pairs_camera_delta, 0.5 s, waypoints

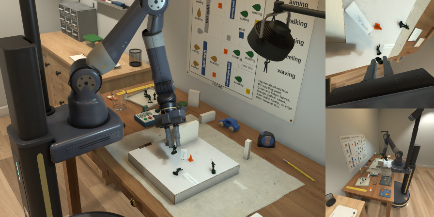R 44 134 1348, 16 97 -19, 87 -23 -43, 19. Base. Camera 861, 2 -89 -45

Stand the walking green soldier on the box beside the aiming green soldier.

position x=+24 y=+5 z=-16 rotation rx=+3.5 ry=+43.0 rz=-0.9 grip=-1 | base forward=+0 left=+0 turn_left=+0.0
